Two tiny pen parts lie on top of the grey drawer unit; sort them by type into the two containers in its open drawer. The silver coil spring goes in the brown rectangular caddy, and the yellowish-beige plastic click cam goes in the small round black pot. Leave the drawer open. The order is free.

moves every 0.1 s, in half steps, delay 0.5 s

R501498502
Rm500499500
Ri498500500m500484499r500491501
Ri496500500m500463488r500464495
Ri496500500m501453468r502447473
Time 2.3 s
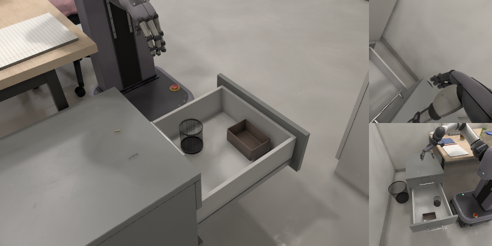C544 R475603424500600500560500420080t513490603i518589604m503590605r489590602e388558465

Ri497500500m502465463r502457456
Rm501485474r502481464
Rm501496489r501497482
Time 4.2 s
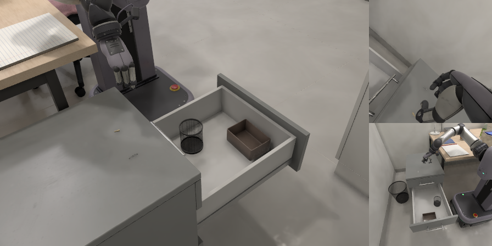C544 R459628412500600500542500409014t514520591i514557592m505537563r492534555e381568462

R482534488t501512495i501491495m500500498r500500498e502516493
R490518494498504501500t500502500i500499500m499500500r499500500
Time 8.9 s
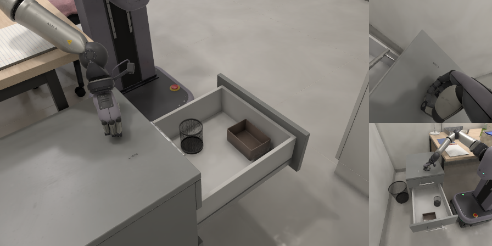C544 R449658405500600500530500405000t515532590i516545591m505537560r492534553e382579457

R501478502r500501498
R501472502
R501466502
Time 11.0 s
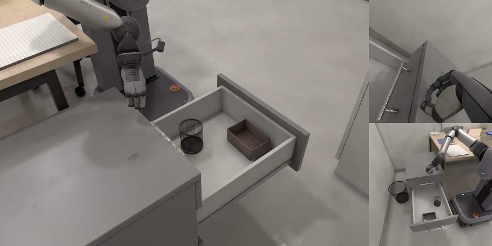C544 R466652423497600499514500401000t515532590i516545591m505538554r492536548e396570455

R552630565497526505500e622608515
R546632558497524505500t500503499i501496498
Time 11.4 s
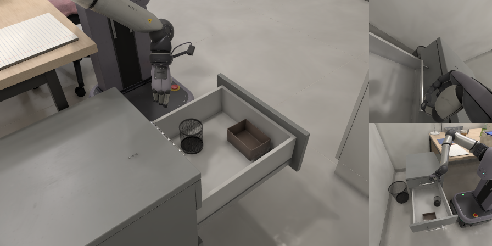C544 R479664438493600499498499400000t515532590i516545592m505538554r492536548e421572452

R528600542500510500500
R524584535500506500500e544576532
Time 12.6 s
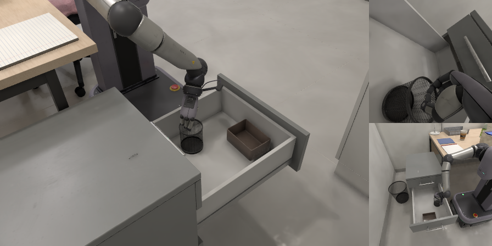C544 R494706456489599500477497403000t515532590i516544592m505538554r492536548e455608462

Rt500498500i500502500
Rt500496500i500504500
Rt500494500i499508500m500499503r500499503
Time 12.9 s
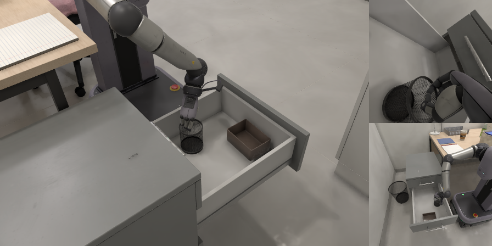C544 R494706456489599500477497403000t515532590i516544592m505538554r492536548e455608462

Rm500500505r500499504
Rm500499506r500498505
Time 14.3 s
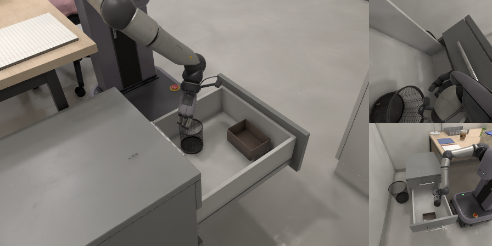C544 R492697450489599500479497402007t515525590i515553592m505537562r492534555e451600458

R457390406502452493500
R450404397502454493500
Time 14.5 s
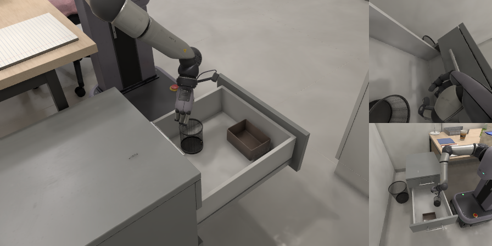C544 R491687444490599499486498401007t515525590i515553592m505537562r492534555e445592455

R445420386501456496500
R441436379501458496500
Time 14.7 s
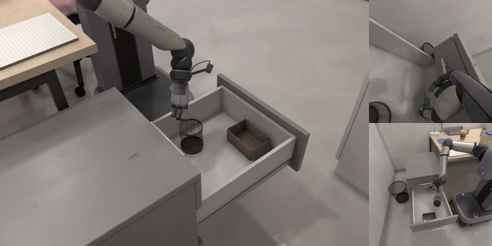C544 R488677439491600499498499400007t515525590i515553592m505537562r492534555e437583453

R438452374501460496500e413510506
R436466374501464496500e431520504
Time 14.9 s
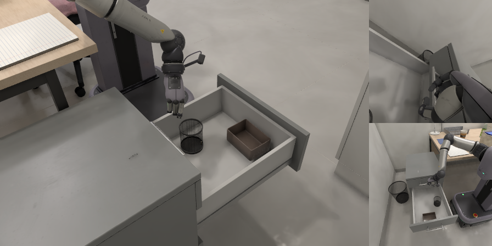C544 R486667433493600499511500401007t515525590i515553592m505537562r492534555e427576452

R439476380501468496500e450530499
R444482389499472496500
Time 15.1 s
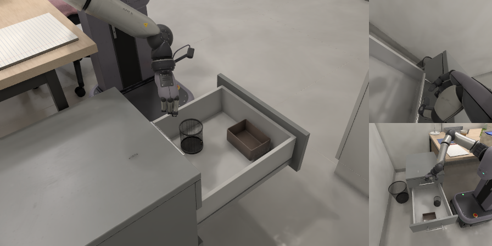C544 R482659425495600499523500403007t515525590i515553592m505537562r492534555e416572452

R452486403499476496500
R458488418499480496500
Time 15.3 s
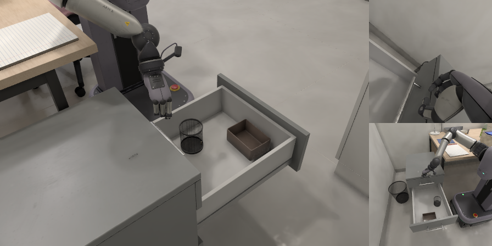C544 R478654415496600499534501406007t515525590i515553592m505537562r492534555e408571452

R469490436499484498500
R475494453498488499500
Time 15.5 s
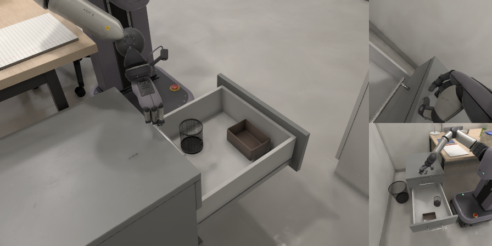C544 R473651405497600500544501410007t515525590i515553592m505537562r492534555e402572453

R487496473498492501500
hold
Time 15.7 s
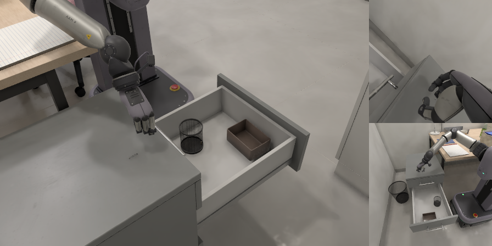C544 R468649396499600501551501414007t515525590i515553592m505537562r492534555e399574453

hold
hold
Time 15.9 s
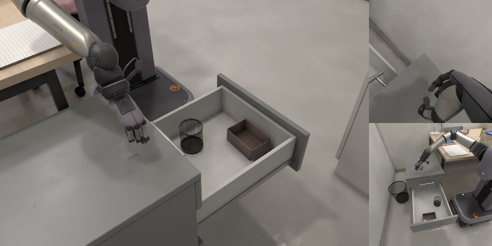C544 R465649389500600501556501417007t515525590i515553592m505537562r492534555e397577452

hold
R500500500
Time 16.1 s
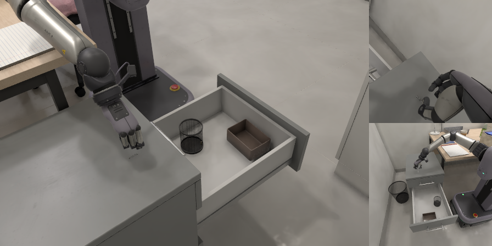C544 R463648385500600501559500419007t515525590i515553592m505537562r492534555e397579451

R500512500
R498526501
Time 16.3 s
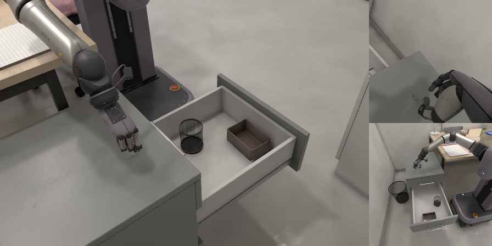C544 R462648383500600500560500420007t515525590i515553592m505537562r492534555e397580451

R498536501
R498540501
R500536500
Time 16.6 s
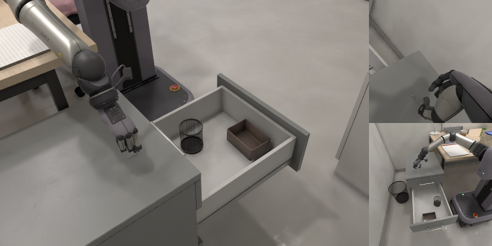C544 R462648383500600500560500420007t515525590i515553592m505537562r492534555e397580451

R500532500
R500524500
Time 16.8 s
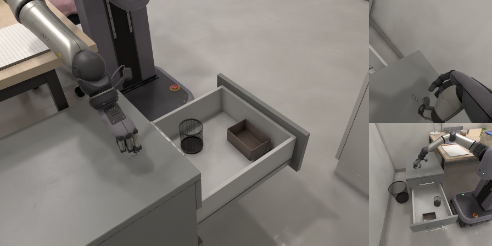C544 R462648383500600500560500420007t515525590i515553592m505537562r492534555e397580451

R500518500
R499512502
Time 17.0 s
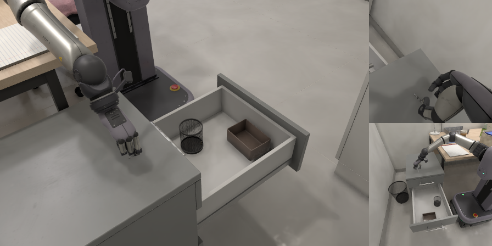C544 R461651383500600500560500420007t515525590i515553592m505537562r492534555e398581451

hold
hold
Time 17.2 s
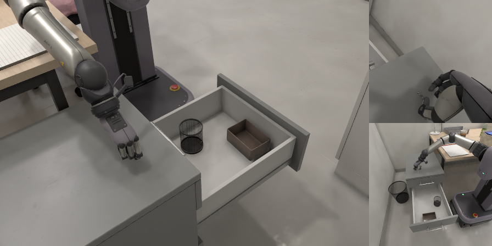C544 R461655382500600500560500420007t515525590i515553592m505537562r492534555e399582450

hold
R501502502t500505500i500496500
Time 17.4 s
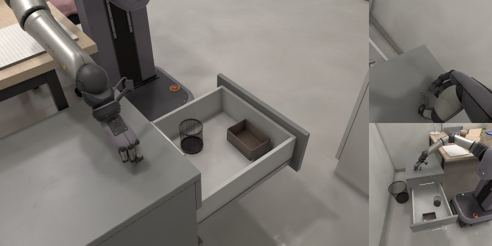C544 R461657382500600500560500420007t515525590i515553592m505537562r492534555e399583450

hold
Ri500496501
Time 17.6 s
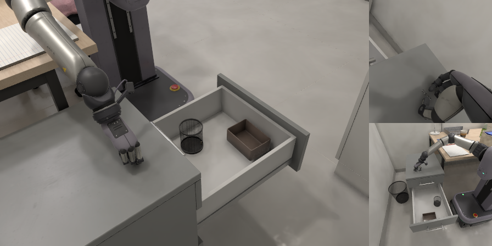C544 R461658382500600500560500420007t515525590i515553591m505537562r492534555e400584450

Ri501496501
Rt500502500i501496501
Rt500502500i501496500
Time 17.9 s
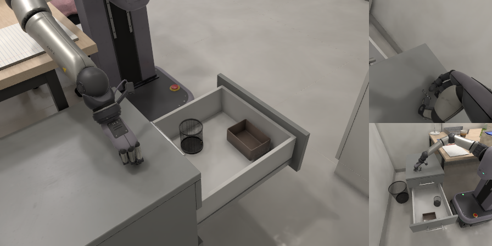C544 R461658382500600500560500420007t515525590i515553591m505537562r492534555e400584450

Rt500503500i500496500
Rt500504500i500496500
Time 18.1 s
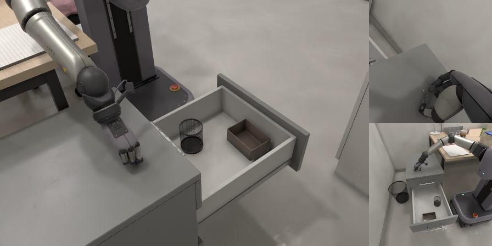C544 R461658382500600500560500420002t515528590i515551591m505537562r492534555e400584450

Rt500499500i500501500
Rt500501499i500499499m500500499
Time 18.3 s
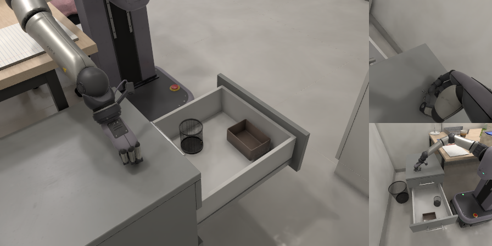C544 R461658382500600500560500420000t515530590i515549591m505537562r492534555e400584450

Rt500503498i500497498m500500497r500500498
hold
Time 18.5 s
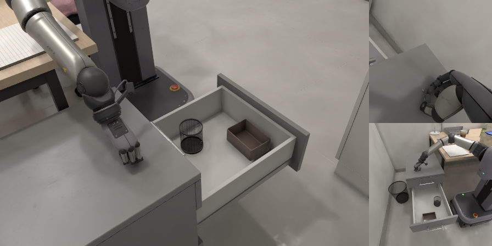C544 R461658382500600500560500420000t515531590i516546591m505537562r492534555e400584450

Rm500500497r500500497
Rm500500497
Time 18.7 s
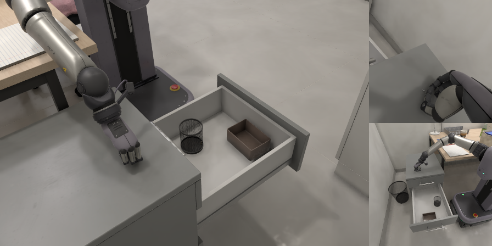C544 R461658382500600500560500420000t515532591i516545591m505537562r492534555e400584450

Rr500500498
Rm500500497r500500498
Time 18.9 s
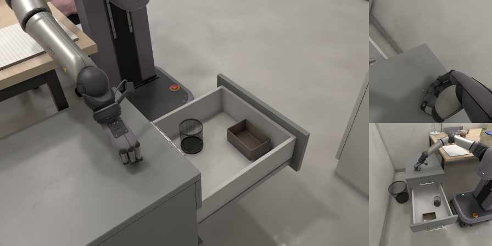C544 R461658382500600500560500420000t515532590i516545591m505537562r492534555e400584450

R499496502
R499490502m500500498r500500498
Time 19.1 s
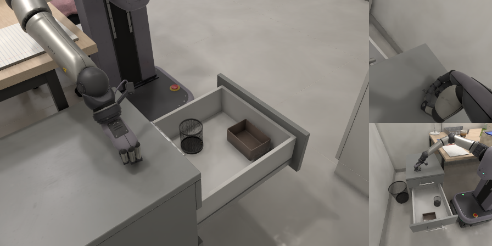C544 R461658382500600500560500420000t514532590i516545591m506537560r492534553e400584450

R499482502
R501474502
R501468502i501496498m500501499r500501499
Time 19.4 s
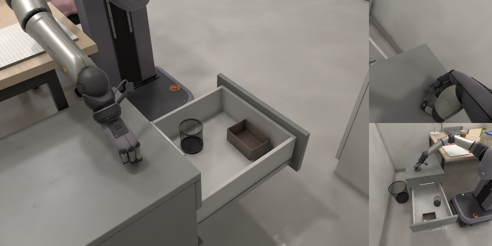C544 R461658382500600500560500420000t514532590i516545591m506537557r492534552e400584450

R501460502
R500462500
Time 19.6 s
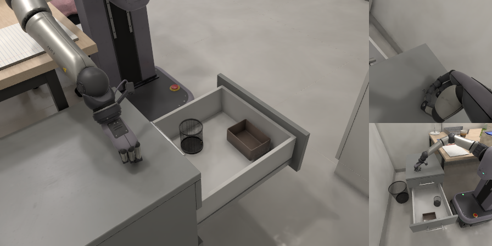C544 R461658382500600500560500420000t514532590i516545591m506537556r492534550e400584450

R501472502
hold
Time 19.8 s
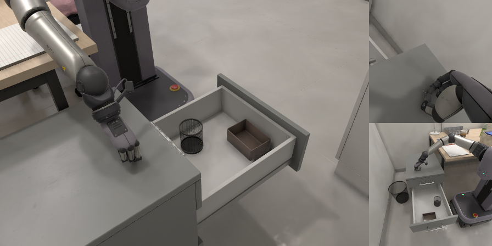C544 R461657382500600500560500420000t514532590i516545591m506537555r492534549e399583450

hold
hold
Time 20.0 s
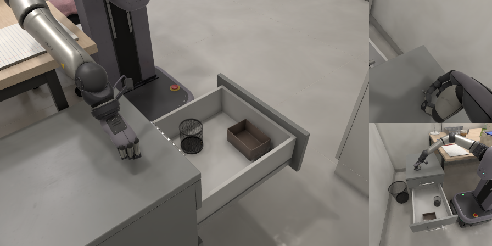C544 R461655382500600500560500420000t514532590i516544591m506537554r492534549e399582450

hold
R519498516500498500500e503504497
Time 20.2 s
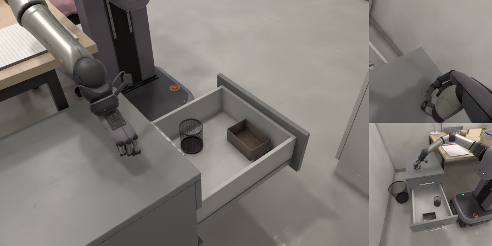C544 R461652382500600500560500420000t514532590i516544591m506538554r492535549e398581451

R537500530500494500500
R561502550500492500500
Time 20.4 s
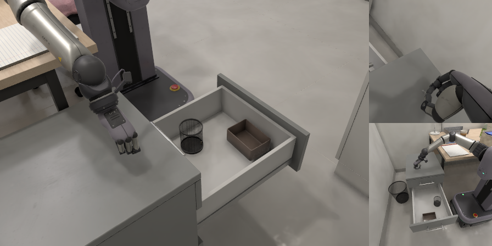C544 R461651382500600500560500420000t514532590i516544591m506538554r492535549e398581451

R577504564500490500500
R593504579500488500500
R604506588500486500500e554474500
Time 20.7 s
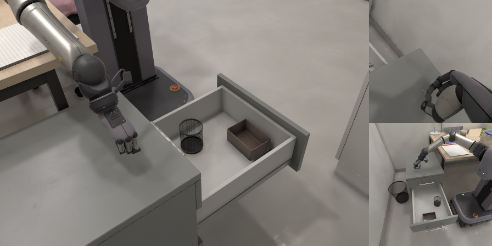C544 R461651382500600500560500420000t514532590i516544591m506538554r492535549e398581451

R609506593500486500500e562478500
R612508595500484500500
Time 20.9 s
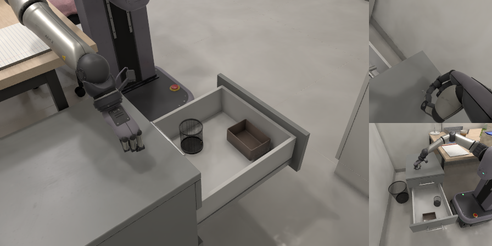C544 R464651385500600500562500421000t514532590i516544591m506538554r492535549e398581451

R612514595500484500500
R610520595500484500500
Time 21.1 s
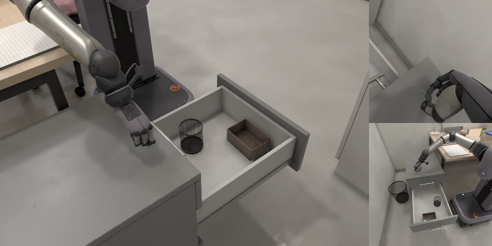C544 R471651390500600500564500423000t514532590i516544591m506538554r492535549e400579451

R608532596499482498500e582502505
R604542595499482498500e582516505
